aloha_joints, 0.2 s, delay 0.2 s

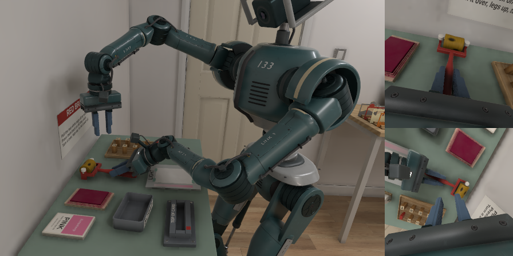R joints 113 22 -126 77 -61 71 -60, 543 -145 173, -1 0 -100, 97 23 -1, 26. L joints 52 4 -90 85 -5 -59 -103, 511 -137 25, 78 -37 -51, -43 -90 0, 18. Torso joints 431. Base. Camera 615 698 520, -38 -85 -37, -92 38 7
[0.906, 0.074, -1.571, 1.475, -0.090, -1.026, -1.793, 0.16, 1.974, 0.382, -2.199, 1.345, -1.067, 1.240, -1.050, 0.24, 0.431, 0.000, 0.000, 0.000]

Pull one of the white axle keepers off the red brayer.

[0.897, 0.074, -1.576, 1.468, -0.103, -1.020, -1.784, 0.29, 1.822, 0.288, -2.182, 1.119, -1.095, 1.224, -0.827, 0.24, 0.431, 0.000, 0.000, 0.000]
